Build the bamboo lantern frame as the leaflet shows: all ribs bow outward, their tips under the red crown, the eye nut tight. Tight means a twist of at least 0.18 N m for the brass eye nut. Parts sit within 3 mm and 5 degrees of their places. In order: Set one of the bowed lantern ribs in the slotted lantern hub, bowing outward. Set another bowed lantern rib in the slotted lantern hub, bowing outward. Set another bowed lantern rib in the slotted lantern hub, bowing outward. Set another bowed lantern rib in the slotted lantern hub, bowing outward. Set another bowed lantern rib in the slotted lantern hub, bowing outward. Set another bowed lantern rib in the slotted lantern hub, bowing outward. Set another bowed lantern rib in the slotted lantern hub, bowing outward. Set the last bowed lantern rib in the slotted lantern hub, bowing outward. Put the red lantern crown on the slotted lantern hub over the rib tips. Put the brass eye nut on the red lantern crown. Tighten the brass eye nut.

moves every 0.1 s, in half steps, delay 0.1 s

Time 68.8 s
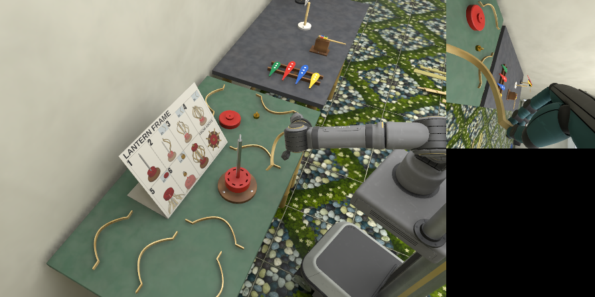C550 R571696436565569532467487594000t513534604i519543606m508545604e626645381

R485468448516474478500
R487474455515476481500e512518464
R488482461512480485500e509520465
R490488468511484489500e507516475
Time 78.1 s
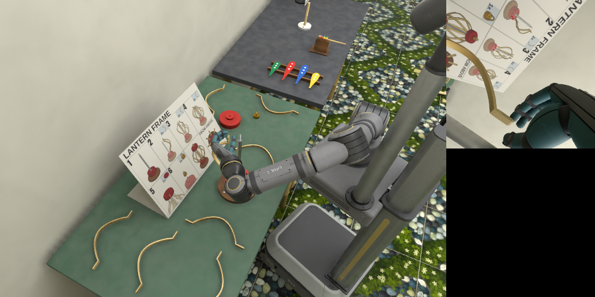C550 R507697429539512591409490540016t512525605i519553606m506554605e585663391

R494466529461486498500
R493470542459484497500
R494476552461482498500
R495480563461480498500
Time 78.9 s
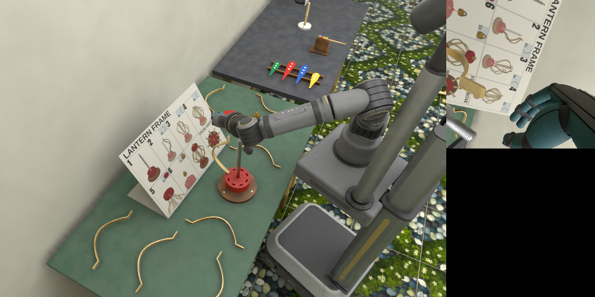C550 R505690445521553582402508519016t512525605i519553606m506553605e596638409

R526510594465474499500
R536518597467472499500
R544526599469470498500
R554534598469468498500
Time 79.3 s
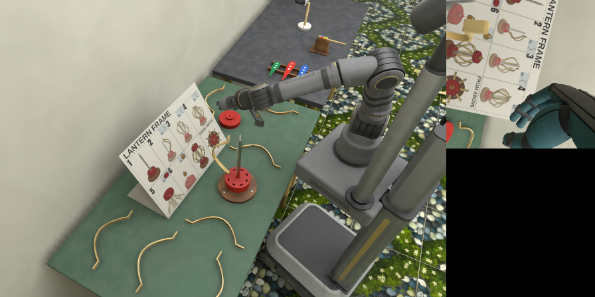C550 R509692461508569572401512500016t512525605i519553606m506553605e605628426

R563538598471468498500e571492629
R572542594472470497500e577508629
R577544591476472498500e583526628
R581550582478472498500e592546635
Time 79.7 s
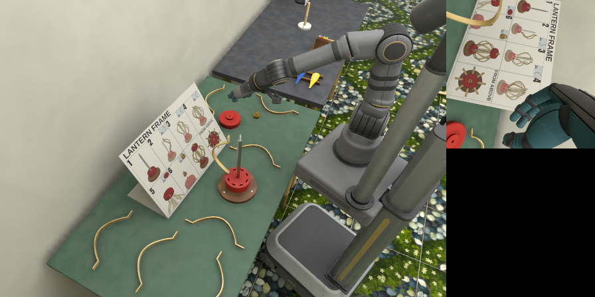C550 R520699478496581558403511478016t512525605i519553606m506553605e618626450

R584554579478472496500e600570637
R586556573481472495500
R587558569481472495500
R588558565483472495500
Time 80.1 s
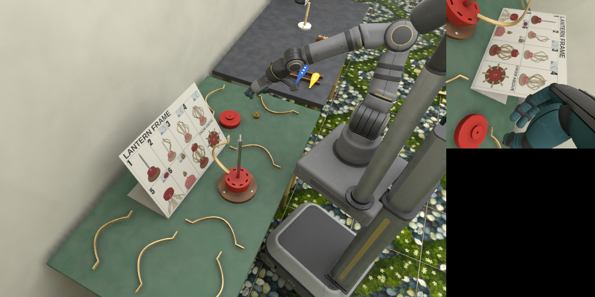C550 R535709493488589545409509459016t512525605i519553606m506553605e636637475

R588558563485474496500
R590560560485474496500
R591562556487474494500
R589564553487474494500
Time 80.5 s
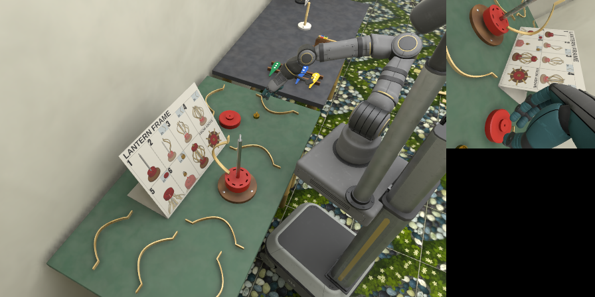C550 R551721504484593533418505443016t512525605i519553606m506553605e653659487

R589566553488476492500
R587568553488476492500
R585570552488476491500
R580570551489478489500
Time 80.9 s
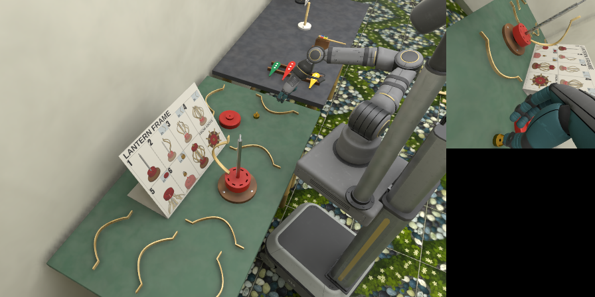C550 R568733513482596522428502430016t512525605i519553606m506553605e662675488

R572570547489480487500
R561564543491484487500e487538517
R548558538491486487500
R531550529491492487500
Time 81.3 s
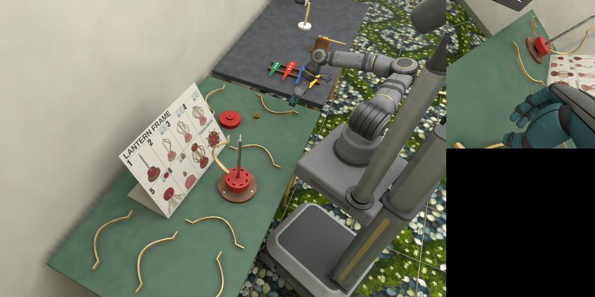C550 R582746521486598512438501421016t512525605i519553606m506553605e662683490

R519542522491496489500
R508530515492500492500
R502516507
hold
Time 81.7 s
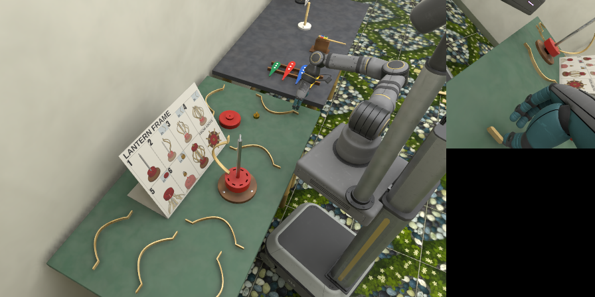C550 R587755525492600505442499419016t512525605i519553606m506553605e657687494

hold
hold
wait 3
R499500498
hold
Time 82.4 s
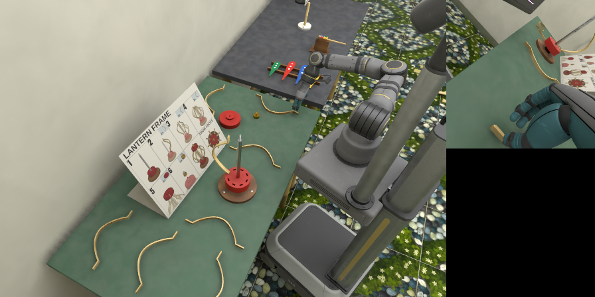C550 R587755526493600505441499419016t512525605i519553606m506553605e657688494

hold
hold
R499514502
R499528502501502498500
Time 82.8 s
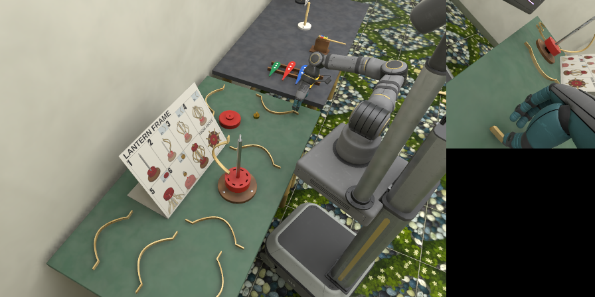C550 R587755525493600505441500419016t512525605i519553606m506553605e657688494

R498536501
R500534500
R500528500
R500522500
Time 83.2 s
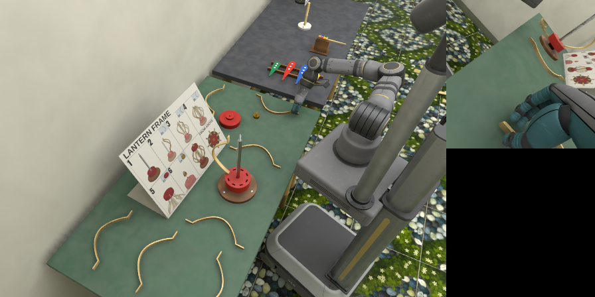C550 R587762526493600505441500419016t512525605i519553606m506553605e656690495

R498514501
hold
R499504502i501501500
hold
Rt500501499
Rt500505500i500497500m500497500
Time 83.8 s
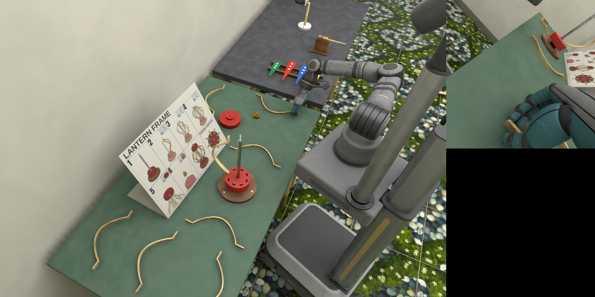C550 R587764526493600505441500420015t513525605i520553605m506553605e656691495

Rt500506500i500495500m500495500
Ri500495500
Rt500506500i500494500m500495500
Rt500505500i500493500m500495500
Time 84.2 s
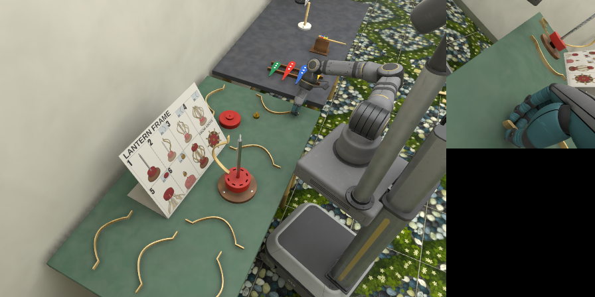C550 R586764525493600505441500420007t513530605i520551606m506549605e656691495

Rt500506500i500493499m500495500
Rt500502499i499495499m499499499
Rt501514494i498493496m499494496
Rt503525487i497488494m499489493
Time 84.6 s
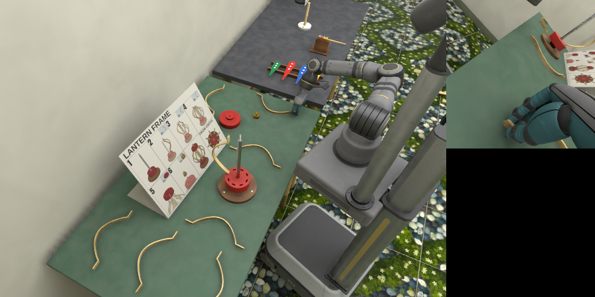C550 R587763525493600505441500420001t513533605i521547606m506546605e656691495

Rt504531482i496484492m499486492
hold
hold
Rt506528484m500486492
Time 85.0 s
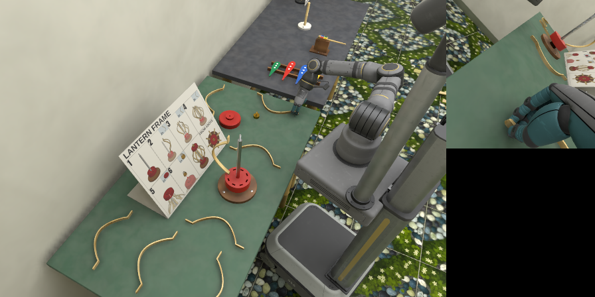C550 R587764525493600505441500420000t512536604i519546605m503546605e656691495

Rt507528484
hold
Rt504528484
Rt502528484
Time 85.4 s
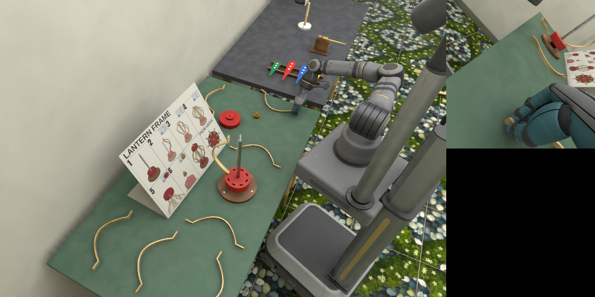C550 R587764526493600505441500420000t516536604i518546605m505544604e656691495

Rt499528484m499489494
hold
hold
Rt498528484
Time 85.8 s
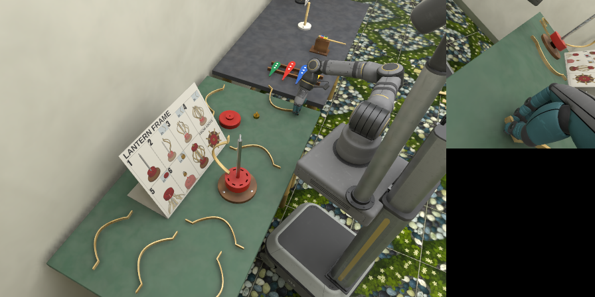C550 R587764526493600505441500420000t518535604i518546605m507543604e656691495

Rt497528484
Rt495529484
hold
Rt495529483
hold
R498496501
R498486501
R498472499
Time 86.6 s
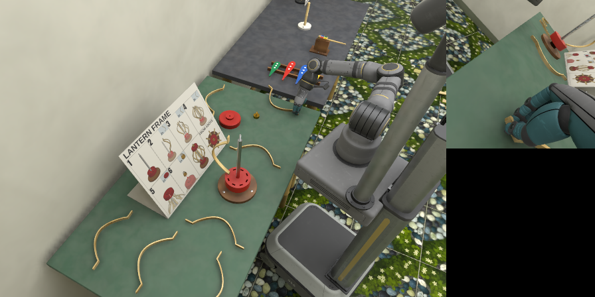C550 R587763526493600505441500420000t518536604i518547605m507543604e656691495

R500462500
R500456500e508482494
R500456500e508486494
R500470500
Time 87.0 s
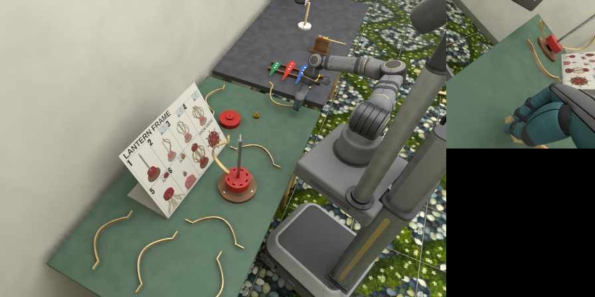C550 R587756526493600505441500420000t518536604i518547606m507543604e656688494

hold
hold
hold
R494480492494500492500
R488460482487502486500
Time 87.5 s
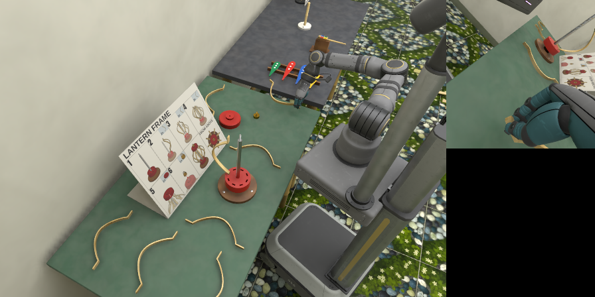C550 R587754526493600505441500419000t518536604i518547606m507543604e657687494

R479446463480504482500
R473444445476506483500
R464440428473506486500
R456440418472506490500
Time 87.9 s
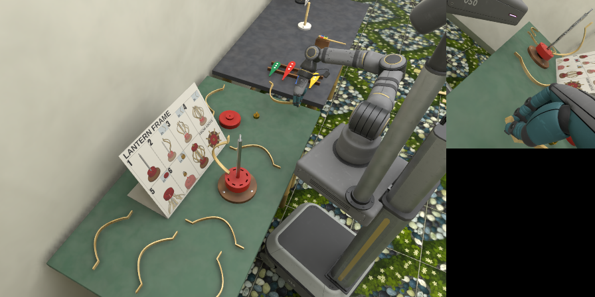C550 R585747521502600497439498421000t518536604i518547606m507543604e654681495

R447442411471506494500e491490504
R444444410469504498500
R441446412471504500500
R439448413470504502500
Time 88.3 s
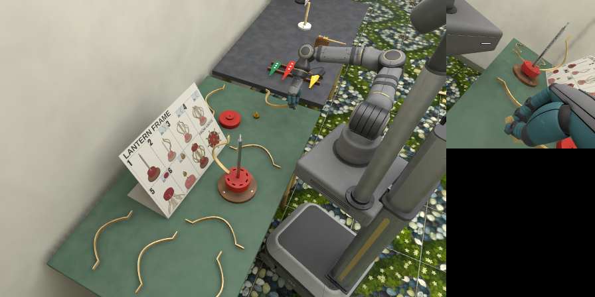C550 R575734503507597476436487425000t518536604i518547606m507543604e652678496

R434448414470502502500
R432448415468500504500
R429450419469500506500
R426450420469500506500e461526521
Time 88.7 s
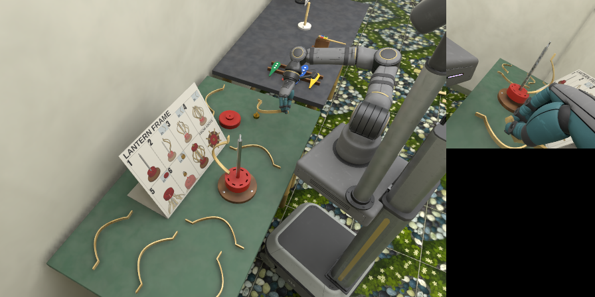C550 R563724486506591459435472429000t518536604i518547606m507543604e647678498

R425450424467500508500e455528521
R423450425467498508500e444532522
R420450429467498508500
R417450430467498508500
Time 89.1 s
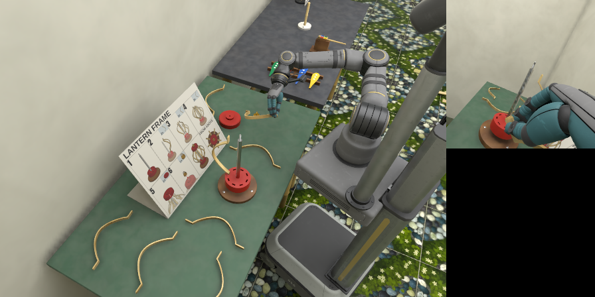C550 R549715471503581441437456436000t518536604i518547606m507543604e638682502

R417448432464496509500
R414448433464496509500
R414448435462494508500
R413448437463494507500
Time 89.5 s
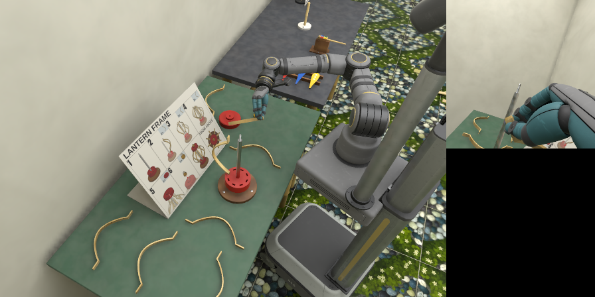C550 R536706459502568427440442444000t518536604i518547606m507543604e624688505

R413448437461494506500
R415448438460492504500
R422450437459492499500
R430456437458492493500
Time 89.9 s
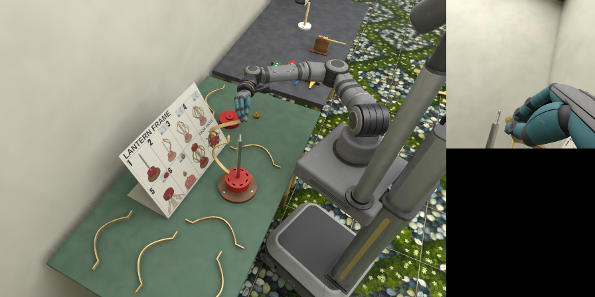C550 R518694445505546411445427459000t518536604i518547606m507543604e605695503

R448466438463494484500
R464476443467494477500
R482488452473496468500
R495500459481498464500e499520496
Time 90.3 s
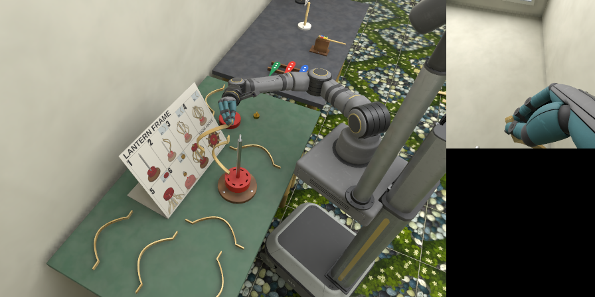C550 R507686433513523404440424474000t518536604i518547606m507543604e592700498

R505510468488500459500e513508506
R509516475493500459500
R508520486496502460500
R506522491500502463500
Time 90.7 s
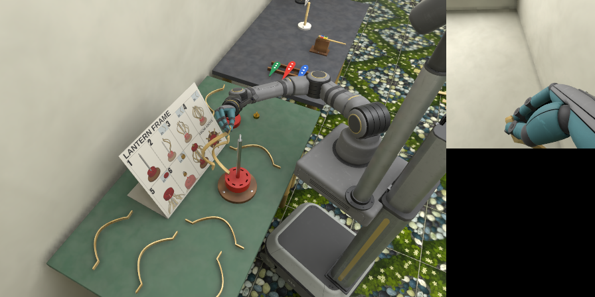C550 R507687426518510402423439480000t518536604i518547606m507543604e592701498

R503520497502502469500
R502516499502500476500
R502508501502500486500
R502504501502500494500
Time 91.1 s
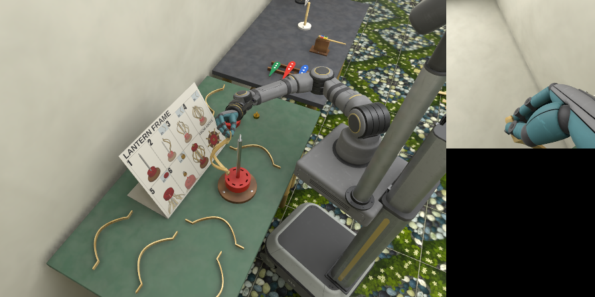C550 R508691424519506402412457481000t518536604i518547606m507543604e595698500

hold
hold
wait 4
R502498501
hold
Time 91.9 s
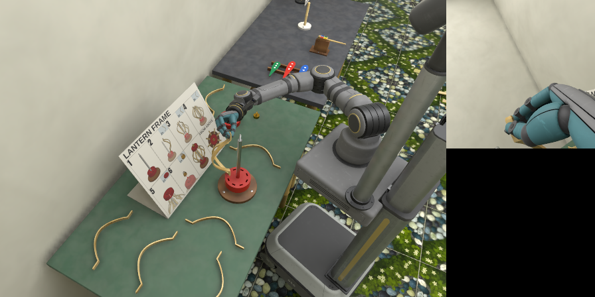C550 R508691424519506402411459480000t518536604i518547606m507543604e595697500

hold
R501498502
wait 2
R504506501498504501500
R504512501495506505500
R504510501
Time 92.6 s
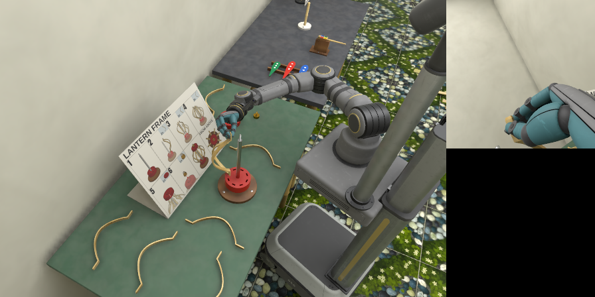C550 R508692424518505402411458482000t518536604i518547606m507543604e596697500

R501504502
hold
hold
R500502500
R500508500
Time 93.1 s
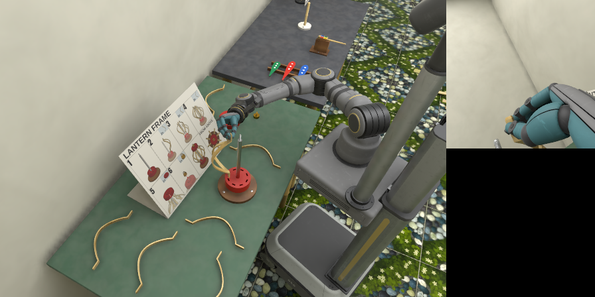C550 R508693425516504401411457484000t518536604i518547606m507543604e597700500

R500514500
R502518501
R502520501
R501520502
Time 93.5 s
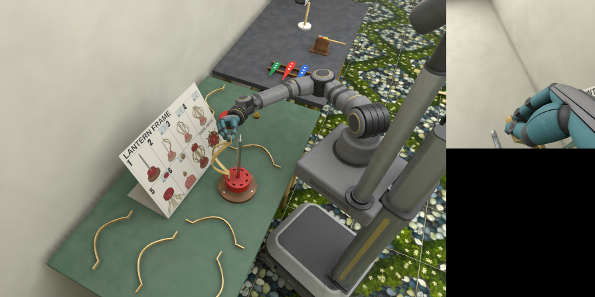C550 R508696424516504401411457484000t518536604i518547606m507543604e597701500

R499520502
R500522500
R500524500500502500500
R498524499501502498500
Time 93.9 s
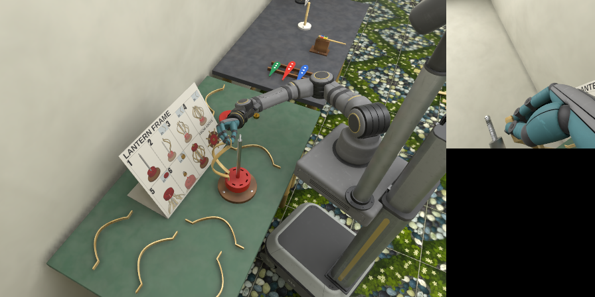C550 R508700424516504401411457484000t518536604i518547606m507543604e597703499

R496520499501500496500
R496514499
R498506499501500498500
hold
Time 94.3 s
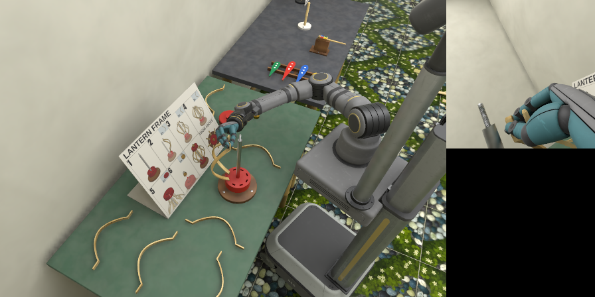C550 R507703424516504401411458484000t518536604i518547606m507543604e596705499

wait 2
Rt499515493i499491496m499495497
R499500502t500499500i500499500m500499500
Ri500501500m500501500
Rt499498500i500502500m500502500
Rt499499500i499502500
Rt499498500i499503500m500503500
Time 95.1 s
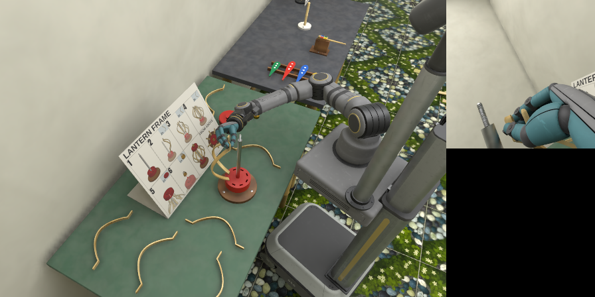C550 R507704424516504401410459484001t519534604i518550606m507545604e596705499

Rt497493500i500506499m500507500
Rt495493500i501504499m499507500
Ri501502500m499505501
hold
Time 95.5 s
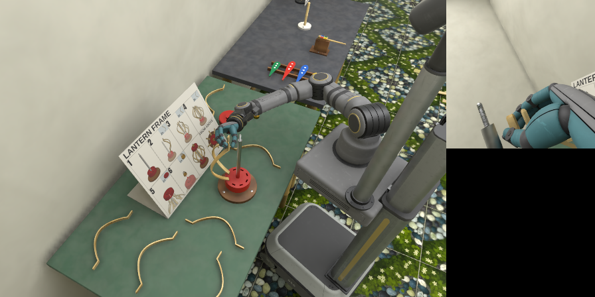C550 R507704424515504401410459484012t515528604i518554605m507552604e596705499

Rt498498500i501499500m499501501
hold
R500496500
hold
R502490501
